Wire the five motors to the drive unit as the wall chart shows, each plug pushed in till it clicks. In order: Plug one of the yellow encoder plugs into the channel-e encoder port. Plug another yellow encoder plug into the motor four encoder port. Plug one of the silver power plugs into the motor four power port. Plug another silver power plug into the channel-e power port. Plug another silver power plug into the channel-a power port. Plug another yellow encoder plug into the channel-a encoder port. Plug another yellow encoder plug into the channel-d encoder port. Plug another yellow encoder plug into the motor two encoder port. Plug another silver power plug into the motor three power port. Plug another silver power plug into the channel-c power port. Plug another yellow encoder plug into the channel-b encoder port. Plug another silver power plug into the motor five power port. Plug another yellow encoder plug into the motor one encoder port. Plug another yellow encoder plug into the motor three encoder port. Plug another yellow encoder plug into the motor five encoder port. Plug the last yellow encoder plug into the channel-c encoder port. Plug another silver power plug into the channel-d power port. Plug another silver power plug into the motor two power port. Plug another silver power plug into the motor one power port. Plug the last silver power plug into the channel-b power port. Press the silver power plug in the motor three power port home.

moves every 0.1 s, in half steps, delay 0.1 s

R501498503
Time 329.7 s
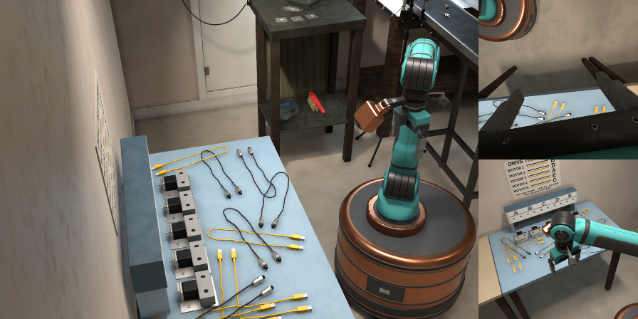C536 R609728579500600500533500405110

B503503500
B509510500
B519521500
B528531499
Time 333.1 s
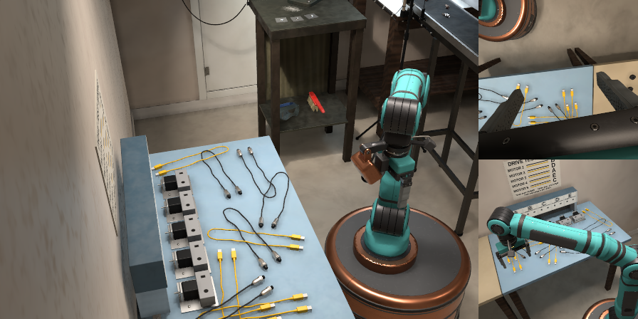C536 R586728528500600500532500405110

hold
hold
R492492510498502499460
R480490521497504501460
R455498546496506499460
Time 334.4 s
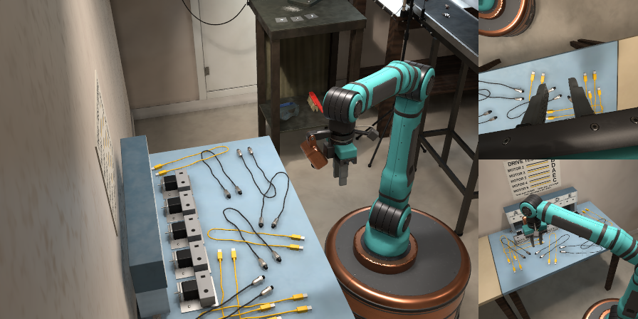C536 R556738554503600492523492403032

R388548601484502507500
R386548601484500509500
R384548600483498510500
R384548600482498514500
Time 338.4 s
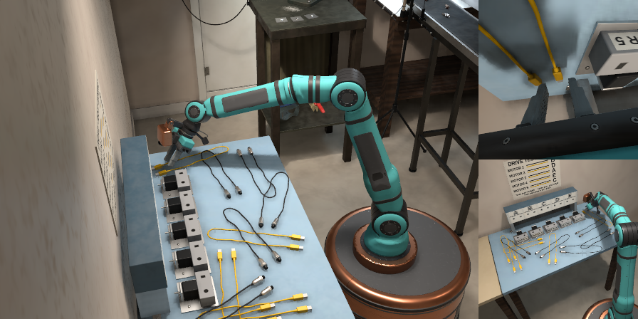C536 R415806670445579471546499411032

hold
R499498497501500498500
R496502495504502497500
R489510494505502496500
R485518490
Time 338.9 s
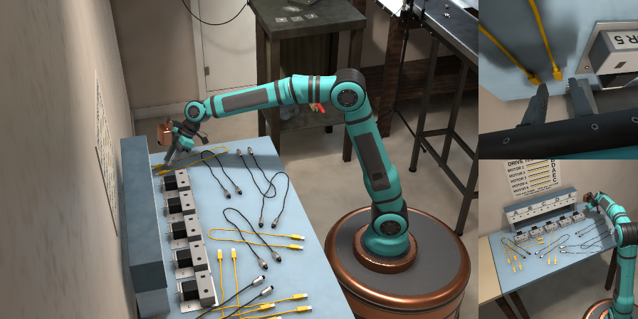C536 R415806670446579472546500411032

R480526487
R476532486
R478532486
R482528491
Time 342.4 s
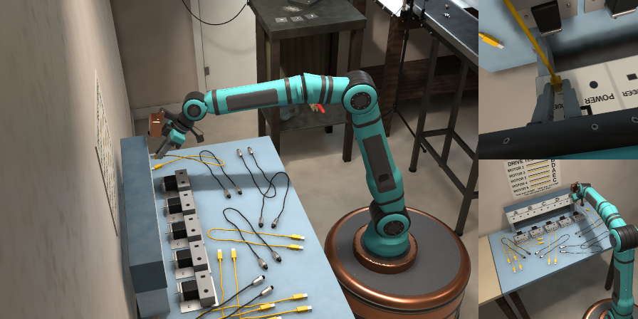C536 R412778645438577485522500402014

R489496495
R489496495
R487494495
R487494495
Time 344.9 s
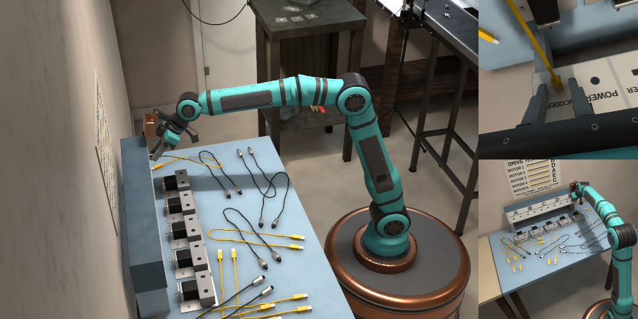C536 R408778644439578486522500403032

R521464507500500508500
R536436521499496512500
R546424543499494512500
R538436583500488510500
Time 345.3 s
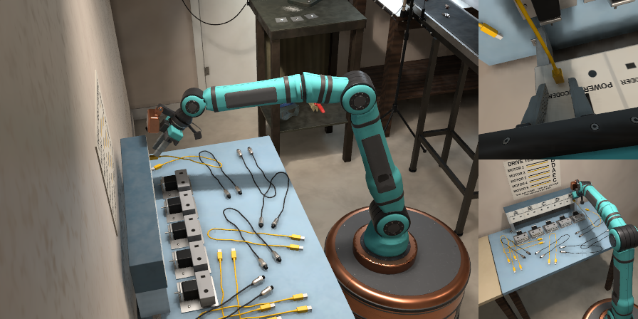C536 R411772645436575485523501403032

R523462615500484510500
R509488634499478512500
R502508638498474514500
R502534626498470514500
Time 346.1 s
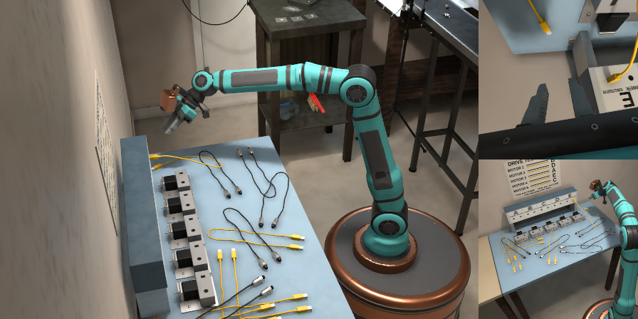C536 R415780681433564463550502414032

R493632524492474509500
R485622509492482505500
R481600496494488501500
R483570490497492498500
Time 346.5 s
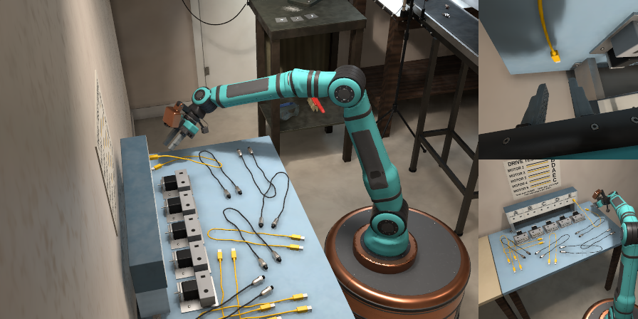C536 R413799684435560453560501420032

R488544489
R493520492
hold
hold
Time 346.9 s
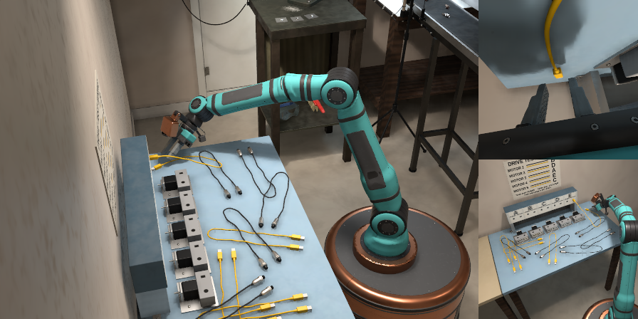C536 R411807683437560450562500422032

hold
R500500497499500502500
R498502496
R493508489498500503500
R487512484
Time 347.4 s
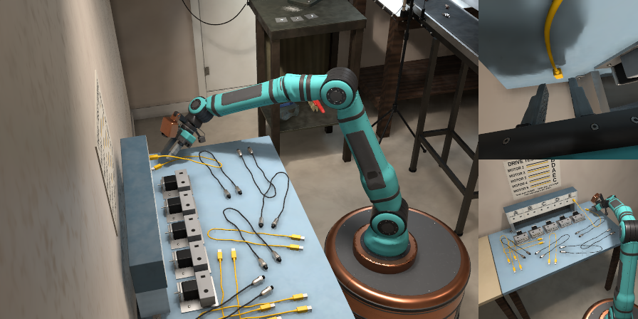C536 R410808683437559450562500422032

R479520478
R473524476
R473522476
R478516480
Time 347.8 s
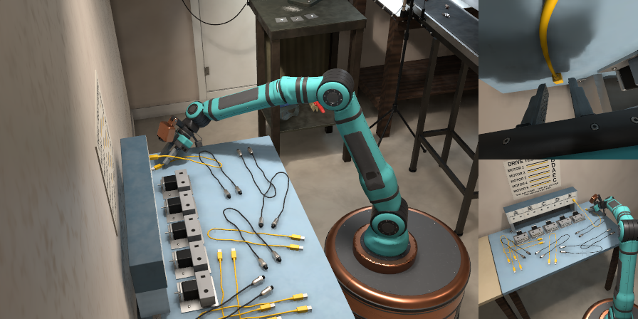C536 R406811680437559449562500422032

R486510486
R492508491500500500468
hold
hold
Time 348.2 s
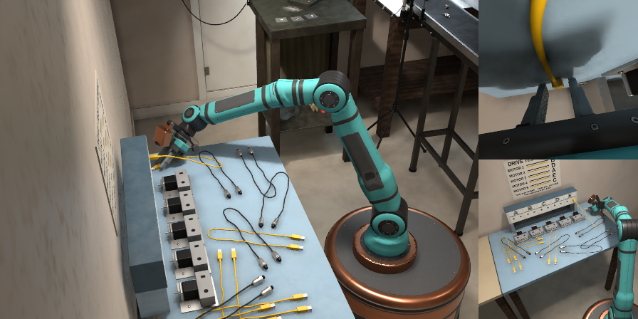C536 R403814677437559449562500422021

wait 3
R504482498500500503500
R505462497503498505500
R516426492508494509500
R528396487517488511500
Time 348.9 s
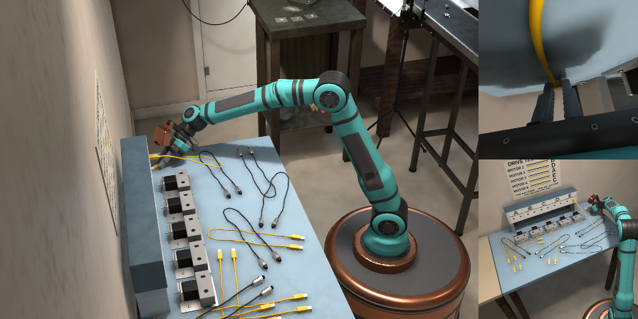C536 R403812677436558450562500422014

R545374480527480509500
R559364474537472505500
R568370469548466500500
R573378465555464495500
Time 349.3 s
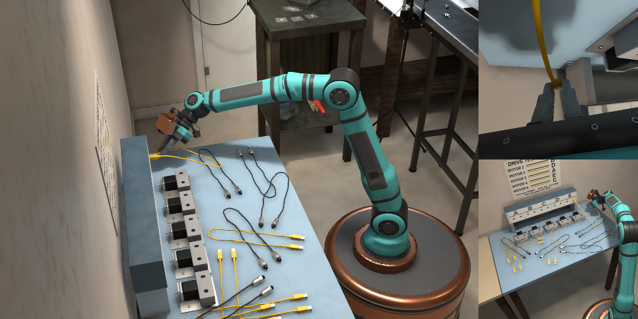C536 R409795675438561451569513429014

R577392459560464491500
R578404450562464488500
R578422436565466484500
R575438426566466482500
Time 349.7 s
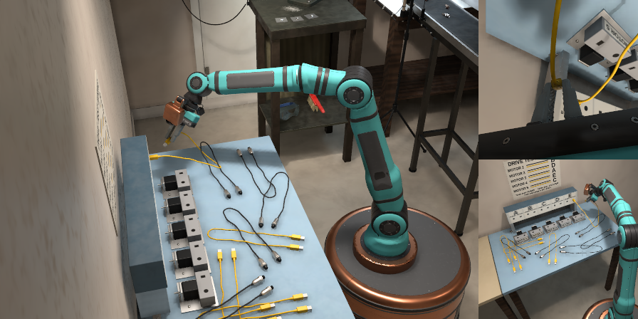C536 R421776668449577462582530452014

R572458416566468479500
R568476409565470479500
R561488404565472479500
R554498400565474478500
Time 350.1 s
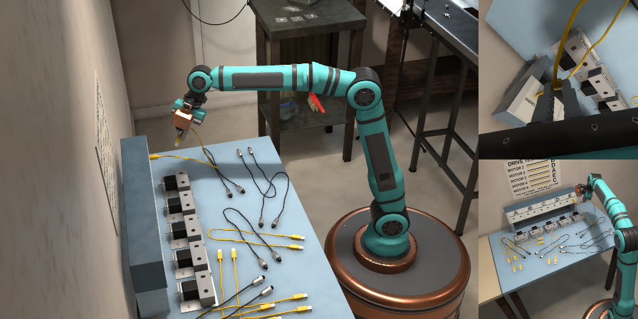C536 R433769656463592485592534480014

R544506397564476479500
R530514395563478481500
R509526396560480483500
R491540399559482485500
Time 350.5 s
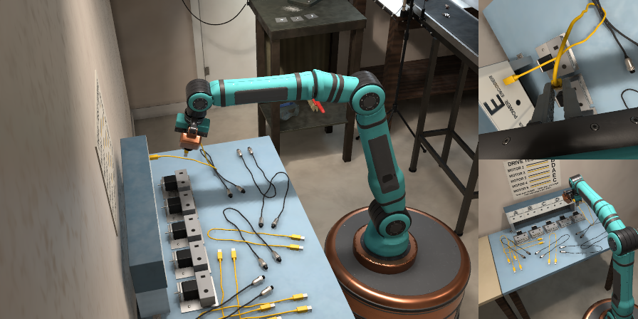C536 R440769640474595515597526505014

R480566416554486483500
R479590434551490481500
R485600459540494481500
R493598476528496481500
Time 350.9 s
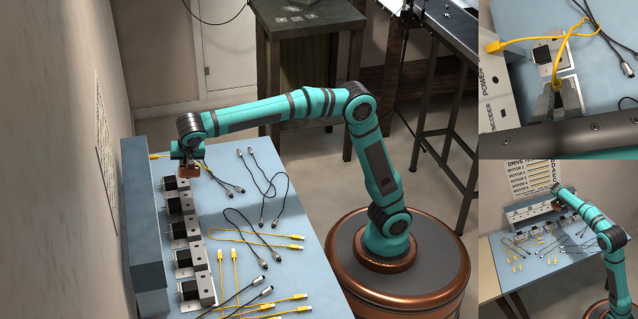C536 R437781624481587545597511520014

R498578489515498487500
R502554498506500491500
R504528501501500494500
R502512500
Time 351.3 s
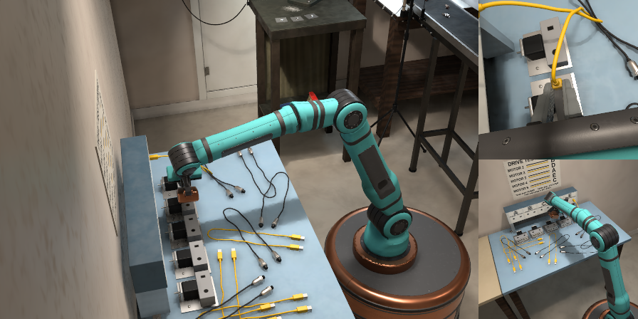C536 R437793622487584553598501522014

hold
hold
hold
hold
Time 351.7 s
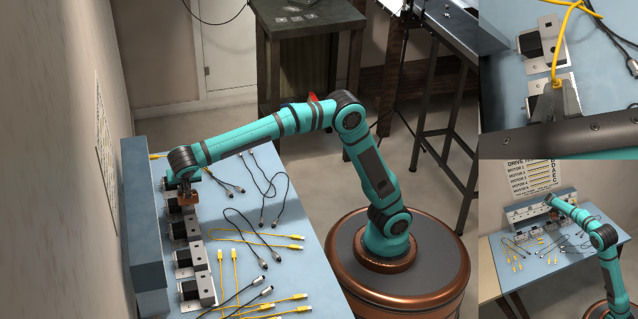C536 R437795622488584553598500522014

hold
hold
R502498502
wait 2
R502500502
R502502502
R502508500
R502510500
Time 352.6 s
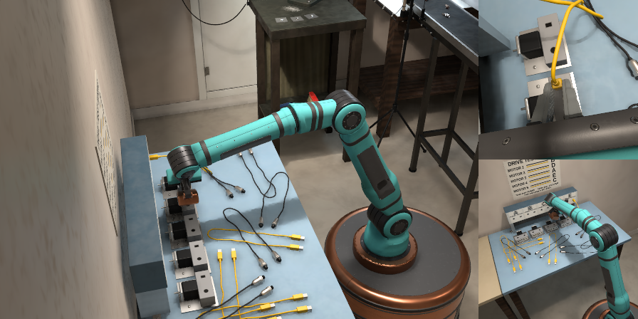C536 R436795622488584553598500522014

R502512500
R502512500
R502512500
R502512500
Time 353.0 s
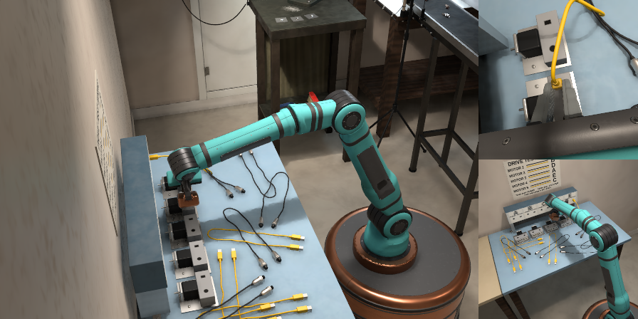C536 R436797622488584553598500522014

R502512500
R504512501
R502514500
R502516500
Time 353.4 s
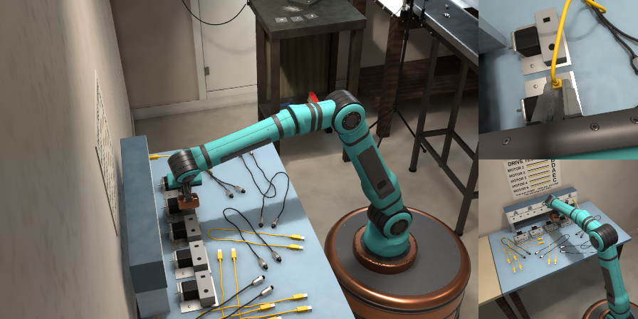C536 R437799622488584554598500522014

R502516500
R502520500
R502524500498500498500
R502526500
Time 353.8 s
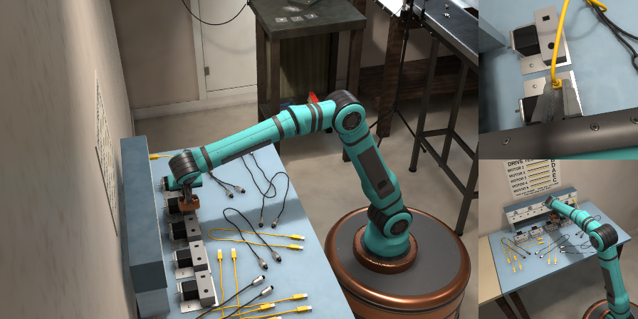C536 R437800622487583554598500522014

R502526500
R502528502
R502498500500500500500
R500498502497500497500
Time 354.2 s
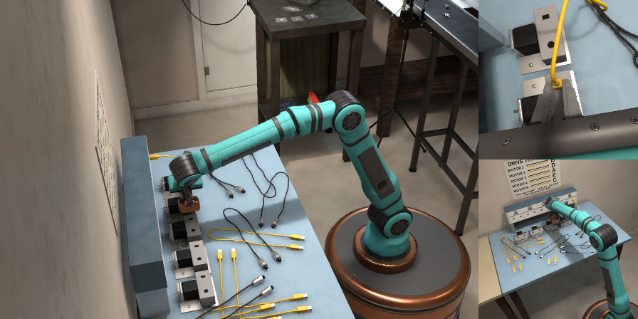C536 R437802622487582555597501522014

hold
R502498502
hold
hold
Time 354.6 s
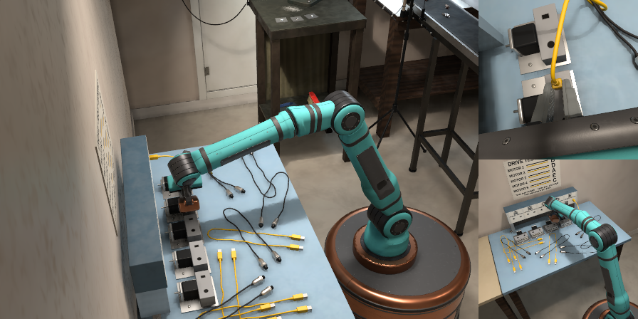C536 R437801622488583554598499522014

R502498500500500500518
R502498500498500500500
hold
hold
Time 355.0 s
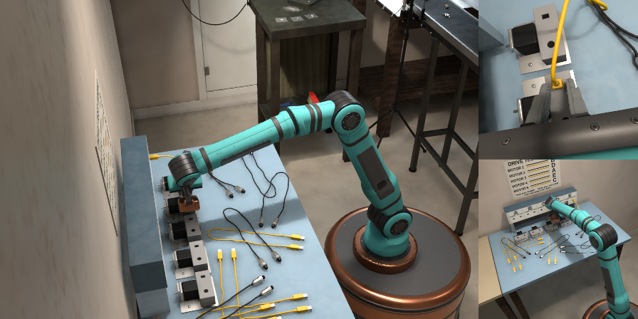C536 R437802622488583554598499522032

hold
R501486496500500502500
R502472490497498503500
R508442481491496504500
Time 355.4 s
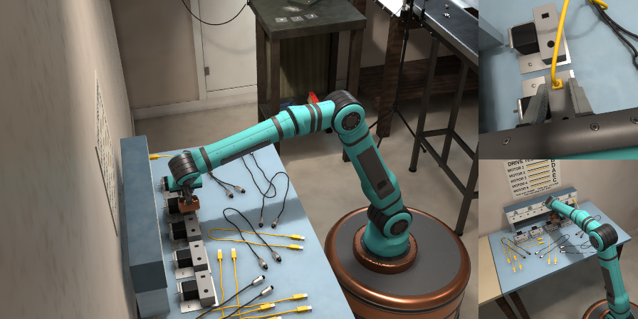C536 R437801622488584554598500522032

R520420474481494502500
R541424483465492490500
R562448499453490474500
R576478517443488463500
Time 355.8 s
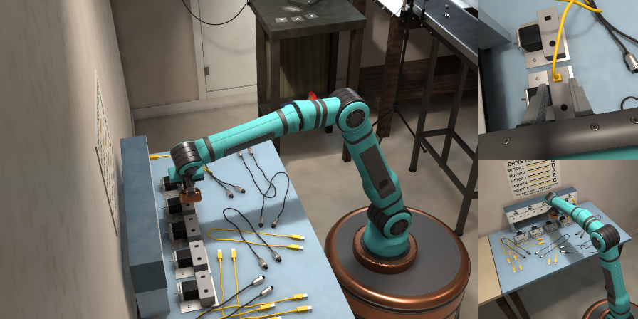C536 R439791619486588546597502525032

R580498526437486458500
R580508525433486460500
R576510524431486461500
R574510524430486465500
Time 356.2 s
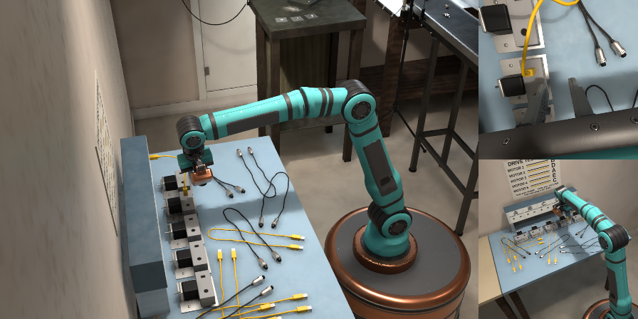C536 R451789622504599514594491533032

R572508524428486470500
R572506524426486475500
R572504525426490479500
R572510527427492481500
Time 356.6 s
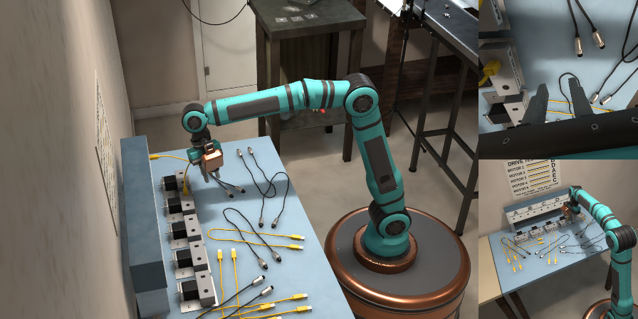C536 R463791625522595477589491545032

R567522527430496483500
R555540521441498483500
R538552514456500484500
R522552506474502485500
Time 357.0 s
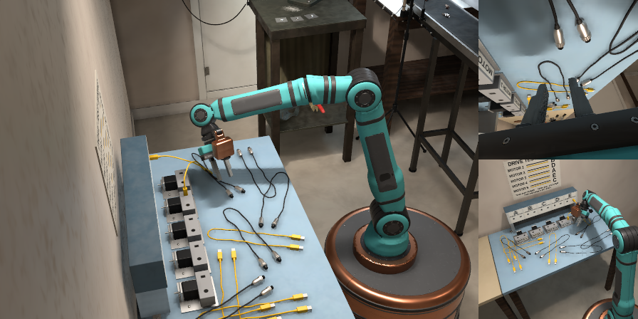C536 R473794629531576443587501549032

R511544501488502489500
R504526500
hold
R503502499
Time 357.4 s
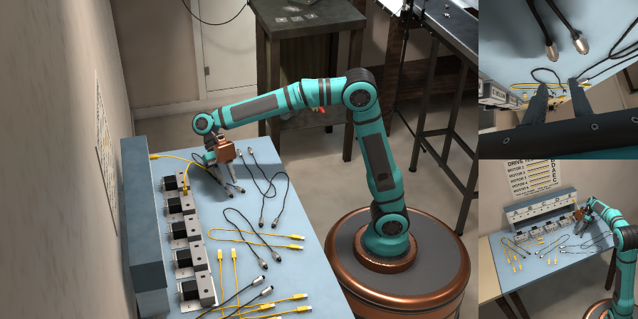C536 R476802630536567435587501549032

hold
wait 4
R502498497
hold
hold
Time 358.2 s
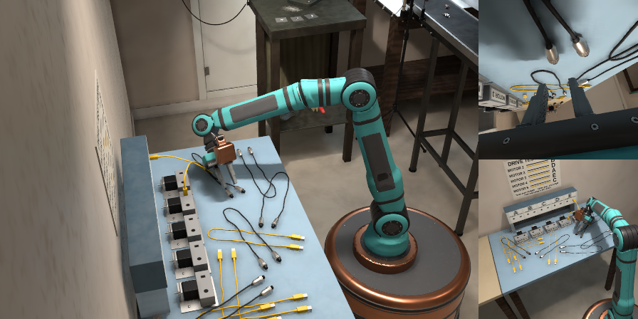C536 R476802630536567435587500549032

hold
R503496499
hold
R498494508500500500497
R489492524
R481492538498500499500
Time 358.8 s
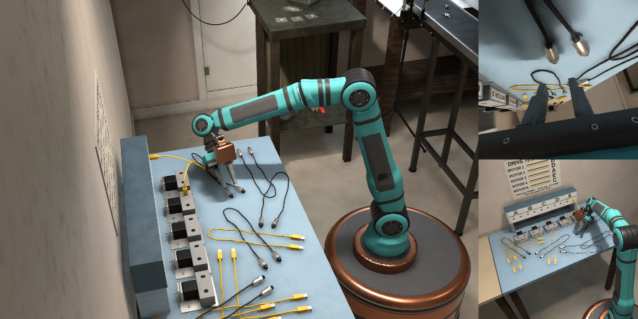C536 R476802631536567435587500549029

R478498543
R483506539498502499500
R486514529498502499500
R491520520
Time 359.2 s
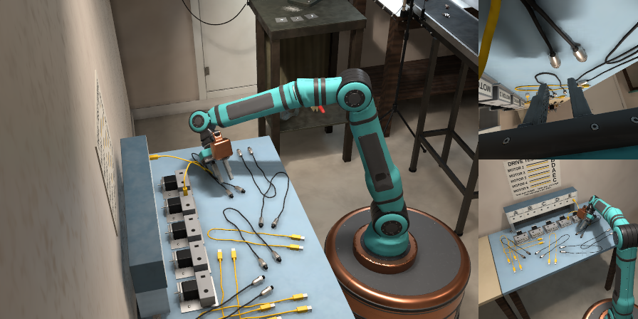C536 R472802637536566434588500548029

R495524513498502499500
R499526506
R504524497
R508524489
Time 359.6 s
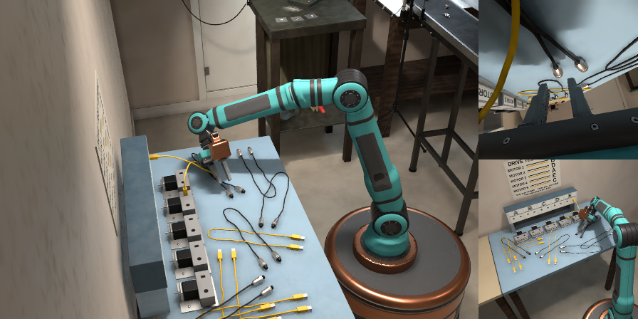C536 R471807640536565433588500547029

R514526478
R518528471
R518524471
R513518475
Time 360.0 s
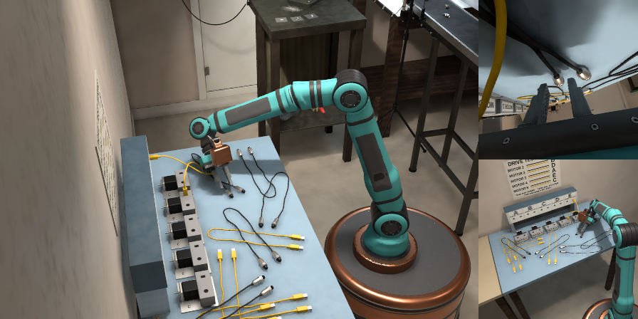C536 R473811636536565433588500547029

R511512483
R506506489500500500471
hold
hold
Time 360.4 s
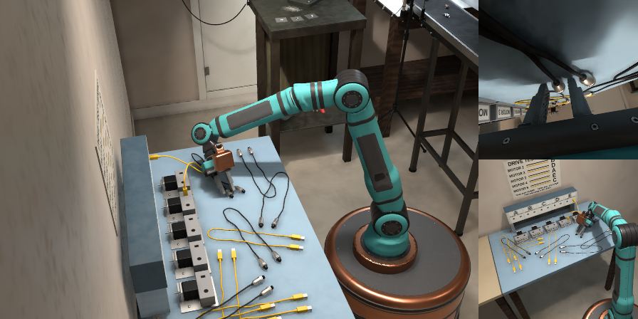C536 R474814634536565433588500547029

R503498499
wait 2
R503484499501500503500
R501468498503500506500
R497440496510498515500
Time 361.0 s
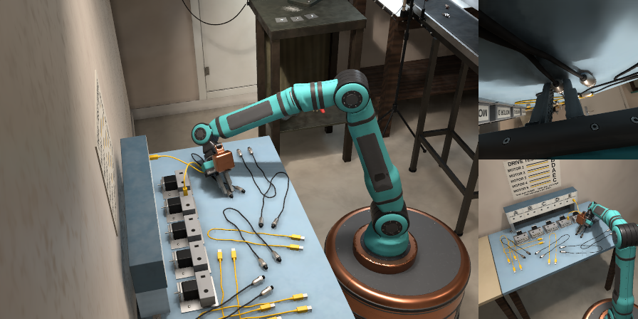C536 R474814634536565433588500547017

R491420495522498523500
R486408492535496528500
R481406492548496533500
R476410489556496536500
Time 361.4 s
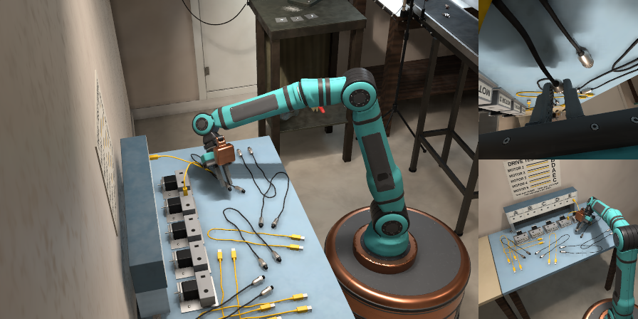C536 R473803633530574440587504549017

R472414489562498537500
R466418483562498541500
R459424475563500542500
R448434466562498544500
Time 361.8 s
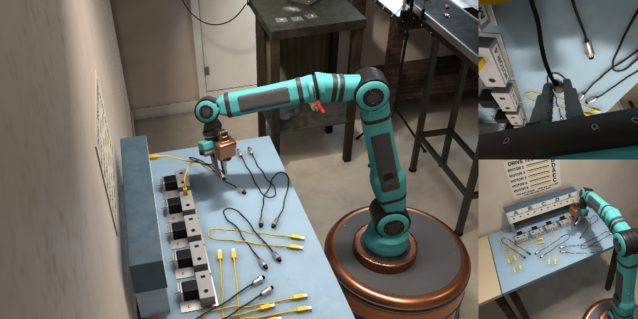C536 R468789632514594468585505552017

R440446456563498546500
R431464448563494546500
R426476438562492547500
R418486429559490548500
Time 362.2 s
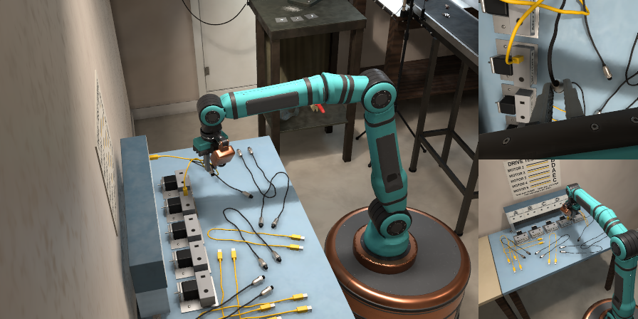C536 R459780626490599503583507555017

R414494424556488549500
R421522428553486543500
R435552441548484533500
R457582461536486519500
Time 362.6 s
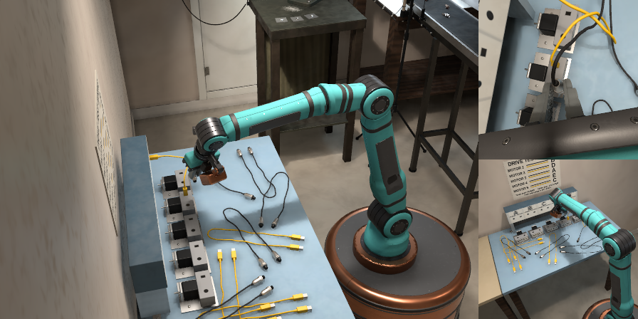C536 R445779614464588533578509562017

R478590479525490505500
R495578493514494496500
R501556501
R501530501503500497500
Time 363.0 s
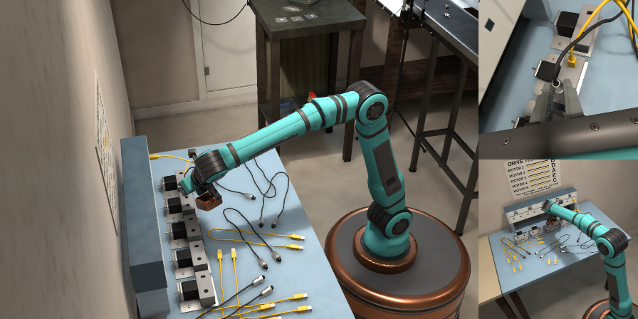C536 R440792609456578544573503568017

R501514501
hold
hold
hold
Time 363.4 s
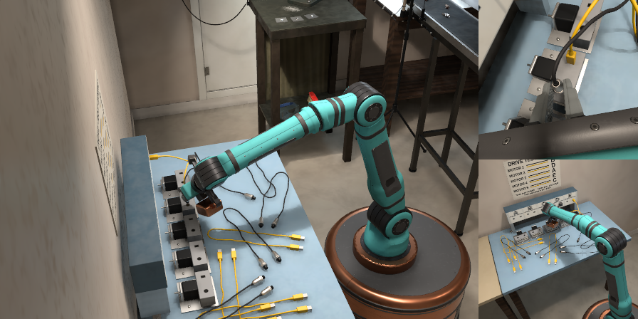C536 R440796609457578545573501568017

hold
hold
R502498504
hold
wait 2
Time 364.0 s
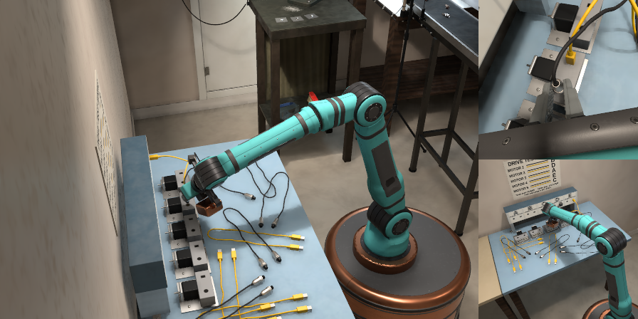C536 R440797609457578545573501568017

hold
R501500501
R500504500501500499500
R500508500
R500512500
R501512501
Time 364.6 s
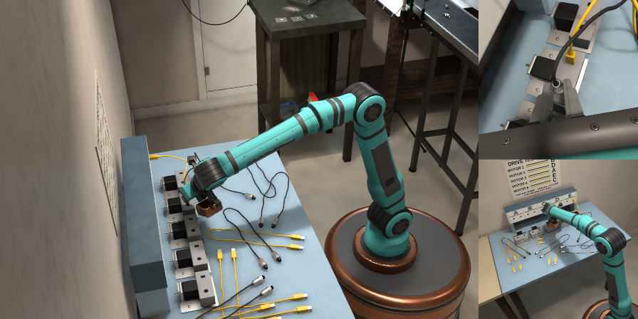C536 R439798609458578546573500568017

R503512500
R503512500
R503512500
R501514501
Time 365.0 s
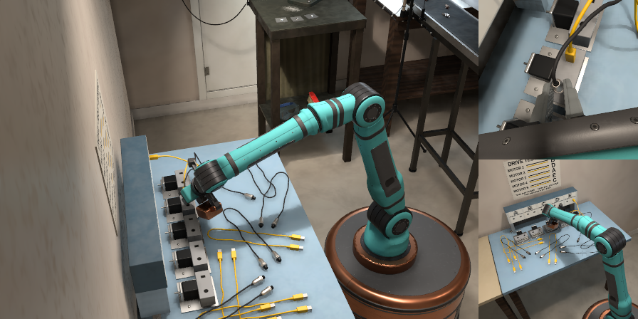C536 R440800609457578546573500568017

R501516501
R501518501
R501520501
R501524501
